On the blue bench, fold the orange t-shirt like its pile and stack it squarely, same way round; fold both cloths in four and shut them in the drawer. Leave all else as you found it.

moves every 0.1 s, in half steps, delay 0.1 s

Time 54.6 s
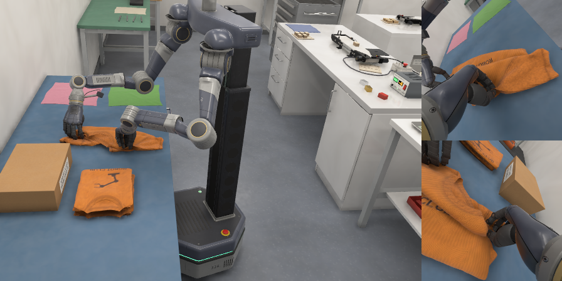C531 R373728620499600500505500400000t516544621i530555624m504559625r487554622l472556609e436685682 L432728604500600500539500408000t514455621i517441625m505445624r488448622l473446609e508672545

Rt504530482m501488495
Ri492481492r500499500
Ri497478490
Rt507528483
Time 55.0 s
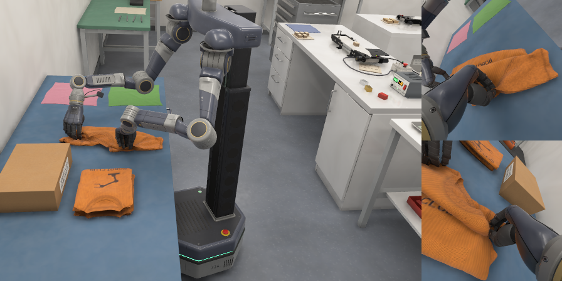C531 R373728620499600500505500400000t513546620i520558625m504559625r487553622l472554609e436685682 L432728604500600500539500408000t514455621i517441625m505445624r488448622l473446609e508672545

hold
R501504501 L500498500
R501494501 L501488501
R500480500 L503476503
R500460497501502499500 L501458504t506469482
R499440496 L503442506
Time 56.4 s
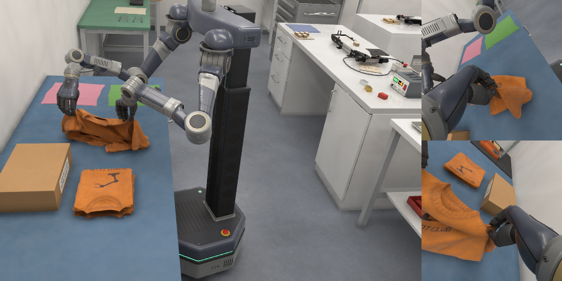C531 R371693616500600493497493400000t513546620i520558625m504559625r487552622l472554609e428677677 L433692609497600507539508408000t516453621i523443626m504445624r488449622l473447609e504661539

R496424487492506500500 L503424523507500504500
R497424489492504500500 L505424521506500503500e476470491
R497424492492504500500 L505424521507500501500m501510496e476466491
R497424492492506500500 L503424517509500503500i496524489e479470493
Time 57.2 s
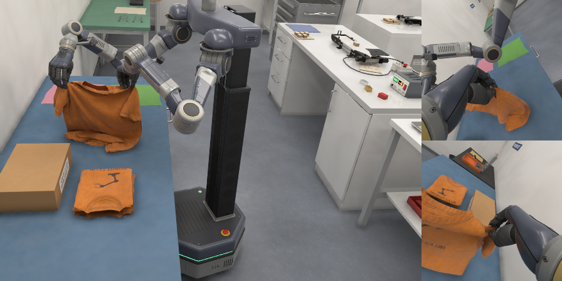C531 R369659610498598480489480403000t512546620i520558625m504559625r487552622l472554609e419664671 L434658616492598519538520410000t515453621i523442626m503446624r488450622l473447609e495648535

R501422499489504503500 L507424501510498504500e491476494
R501422499487504502500 L506424500511498505500e494474494
R500424500489504500500 L504424501511496505500e494474494
R500424500489502503500 L504424501510496504500
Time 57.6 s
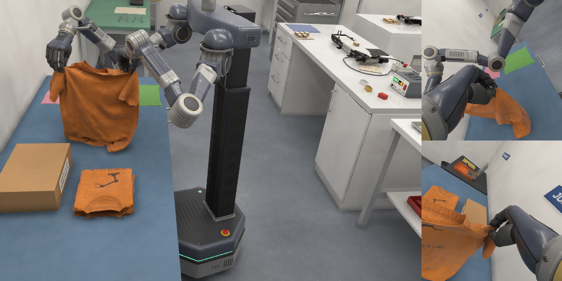C531 R368641609496596471486471405000t512546620i520558625m505559625r487552622l472554609e416656669 L435640617488596527539529413000t515453621i523442626m503446624r488450622l473448609e494641534

R501424499489502503500 L504424501510498504500
R501422499487504502500 L504422501511496505500
R500422500487504502500 L506422500511496505500e490470499
R501422501489504503500 L506424500510498504500e490464499
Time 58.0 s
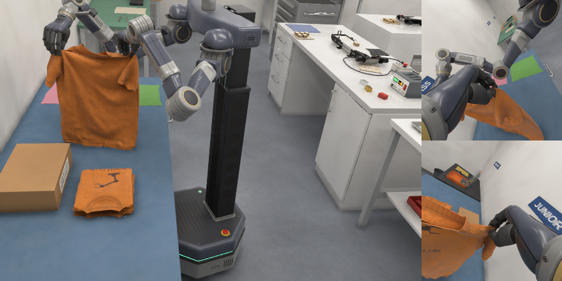C531 R368624608494593463484463409000t512546620i520558625m505559625r487552622l472554609e413647667 L436623617483593534540538417000t515453621i523442626m503446624r488450622l473448609e491635533

R503422503489504503500 L504424501510498504500e489464500
R501422501487502502500 L504424501511496505500e490466502
R501428501487502502500 L504430501510496504500e494468500
R503438503490504502500i500477490 L504438501509498506500
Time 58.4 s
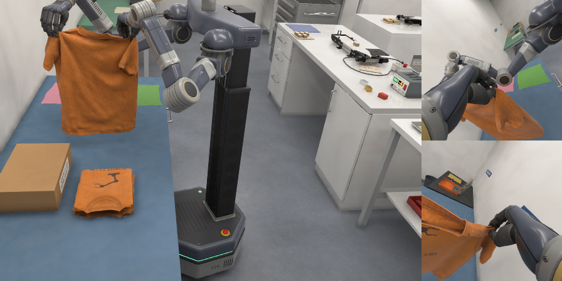C531 R368607608492589455483455413000t512546620i520558625m505559625r487552622l472554609e410637666 L436606616479589541541546421000t515453621i523442626m503446624r488450622l473448609e489627533

R503454503493502502500 L503452503507498504500
R503468503496502501500 L503468503
R501482504t508529483m500487494 L503484503503500500500
hold
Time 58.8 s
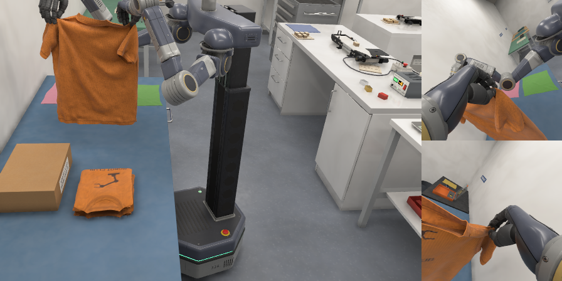C531 R368598608490587452482451415000t512546620i520557626m505559625r487552622l472554609e410633666 L436597617477587544541549423000t515453621i523443626m503446624r488450622l473448609e488623534

Rr500499500l500499500
Ri500477489
hold
hold
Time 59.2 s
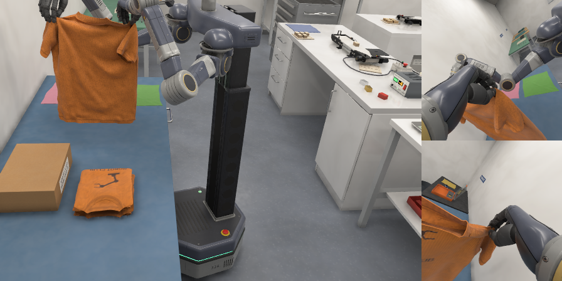C531 R368598608490587452482451415000t512547620i520558626m503559625r487552622l472554609e410633666 L436597617477587545541550424000t515452621i523443626m503446624r488450622l473448609e488623534

hold
Rt507529483
hold
hold
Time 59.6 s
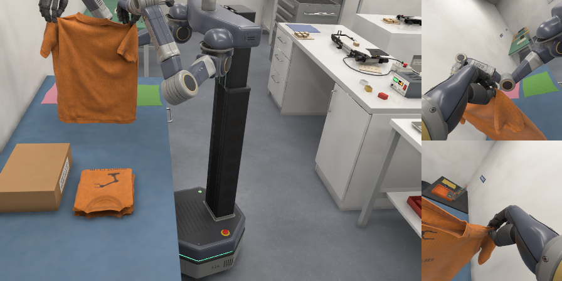C531 R368598608490587452482451415000t513547621i521558626m503559625r487552622l472553609e410633666 L436597617477587545541550424000t515452621i523443626m503446624r488450622l473448609e488624534

Ri498476489m501487494
hold
Rr500499500
Rm501486494l500499500
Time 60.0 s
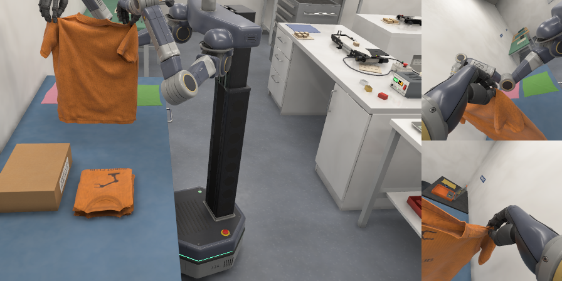C531 R368598608490587452482451415000t514547621i523557626m503558625r487551622l472553609e410633666 L436597617477587545541550424000t515452621i523443626m503446624r488450622l473448609e488624534

Rt506529482
Rm502487494
hold
hold
hold
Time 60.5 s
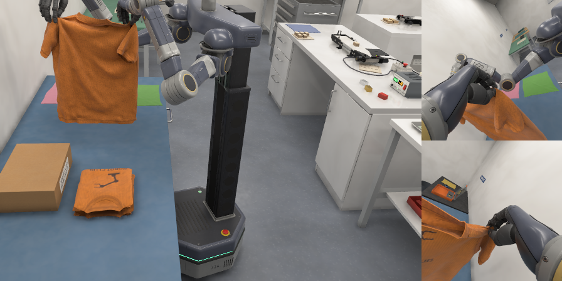C531 R368598608490587452482451415000t514547621i524557626m504558626r487551622l472552609e410633666 L436597617477587545541550424000t515452621i523443626m503446624r488450622l473448609e488623534

hold
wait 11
R501498501 L501498501
R501498499 L501498499 B500499500
R503498497 L503500497 B499498500
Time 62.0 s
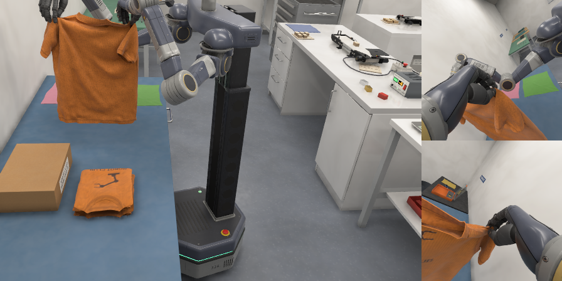C531 R368598608490587452482451415000t514547621i524557626m504558626r487551622l472552609e410632666 L436597616477587545541550424000t515452621i523443626m503446624r488450622l473448609e488624534

R504498496 L503500494 B499496500
R506498491 L504498493 B498494500
R503498489 L504498490 B498493500
R504498487 L504500487 B498492500
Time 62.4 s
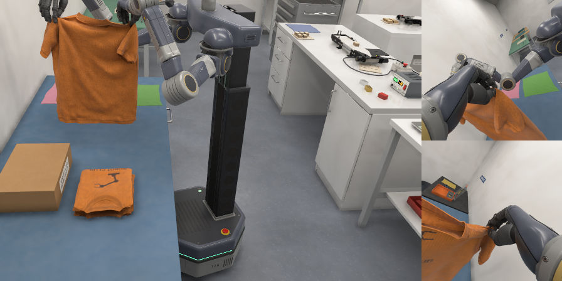C531 R368598607490587452482451415000t514547621i524557626m504558626r487551622l472552609e410632667 L436597616477587545541550424000t515452621i523443626m503446624r488450622l473448609e489625536

R505498483 L504498482 B497490499
R504500479 L504498479 B496489499
R505500480 L505498480e514506494 B497488500
R507498479 L507498479 B497487500
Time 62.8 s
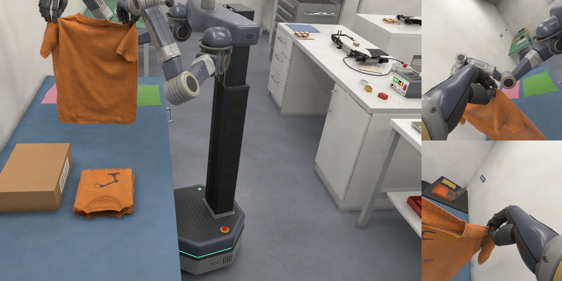C531 R368598608490587452482451415000t514547621i524557626m504558626r487551622l472552609e411632670 L436597616477586545540550424000t515452621i523443626m503446624r488450622l473448609e490626540

R504498473 L505500474 B496487500
R504500473 L504500473 B495486500
R508498472499498501500 L505500472 B495485500
R508498472 L507498473499498501500 B496485499
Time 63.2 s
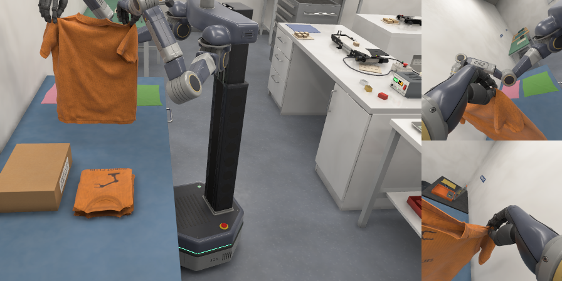C531 R368598607490587452482451415000t514547621i524557626m504558626r487551622l472552609e411630674 L436597616477586545540550424000t515452621i523443626m503446624r488450622l473448609e492628546

R505498472 L507498473 B496485499
R504498470 L504498470 B495485500
R505498472 L504500470 B495485500
R507498473 L507498473e513500496 B496485500
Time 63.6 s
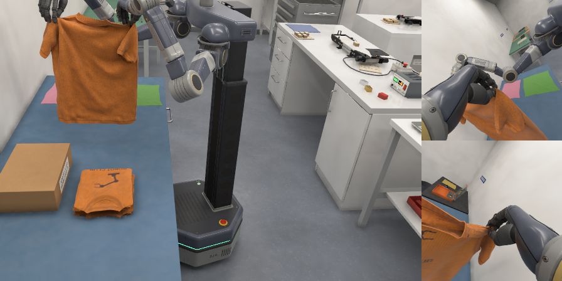C531 R368598607490587452483451415000t514547621i524557626m504558626r487551622l472552609e412628678 L436597616476587544541550424000t515452621i523443626m503446624r488450622l473448609e493630552

R507498473 L508498474 B496485500
R505498474 L505498474 B496486499
R505498477 L505498477 B496487499
R505500480 L504500479 B496489500
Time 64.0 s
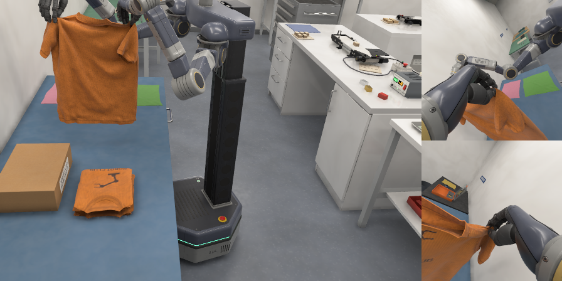C531 R368598608490587452483451415000t514547621i524557626m504558626r487551622l472552609e413626683 L436597616476587544541550424000t515452621i523443626m503446624r488450622l473448609e495630558

R505498480 L505500480 B497490500
R507496481 L505498483 B497490500
R504498484 L504498484 B497491500
R501500490 L501498490 B498493500
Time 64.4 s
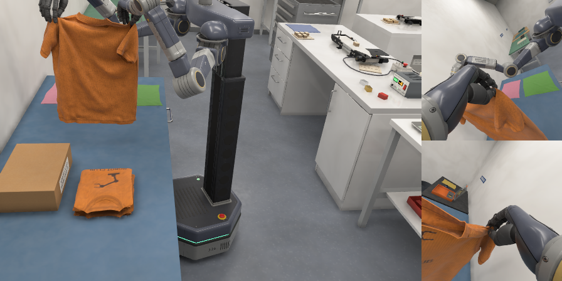C531 R368598607490587452483450415000t514547621i524557626m504558626r487551622l472552609e414625686 L436597616476587544541550424000t515452621i523443626m503446624r488450622l473448609e495631562

R503498494 L503498494 B499495500
R503498494 L503500494 B499496500
hold
hold
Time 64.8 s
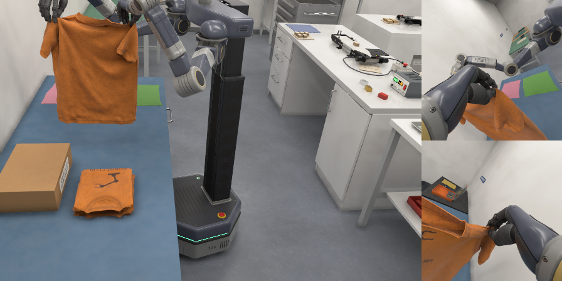C531 R368598607490587451482450415000t514547621i524557626m504558626r487551622l472552609e414624687 L436597616476587544541550424000t515452621i523443626m503446624r488450622l473448609e495631564

L503498503
hold
hold
hold
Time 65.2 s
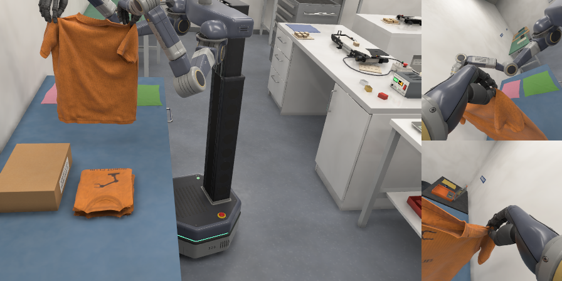C531 R368598607490587451483450415000t514547621i524557626m504558626r487551622l472552609e414624687 L436597616476587544541550424000t515452621i523443626m503446624r488450622l473448609e495631564

hold
hold
R505502489 L505502489
R507504470 L511506472
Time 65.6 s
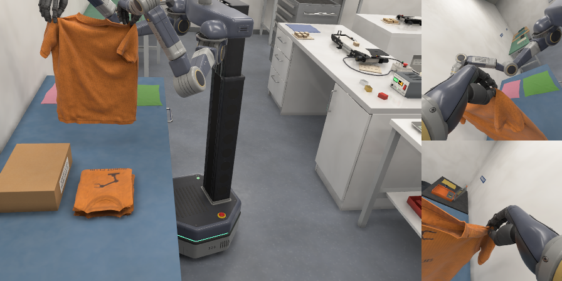C531 R368598606490587451482450415000t514547621i524557626m504558626r487551622l472552609e414624686 L437597615476587544541550423000t515452621i523443626m503446624r488450622l473448609e495631564

R512510450503500500500 L518514453499500499500
R513518438 L522522440
R512528436 L522530437496500499500e525516497
R510536446500502500500 L519536446e524520498
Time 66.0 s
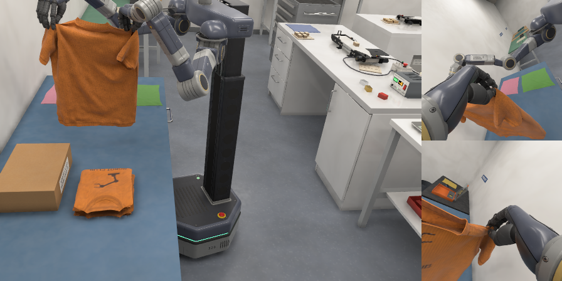C531 R370602593490588453482452414000t514547621i524557626m504558626r487551622l472552609e418620682 L441602602477587543541549423000t515452621i523443626m503446624r488450622l473448609e500635563

R506542465503502500500 L514542466497500497500e518526501
R503548483504500499500 L507548484494500497500e517528503
R501558499504500499500 L503560500493500496500e530524501
R500568506506500500500 L502570507493500496500e537528502
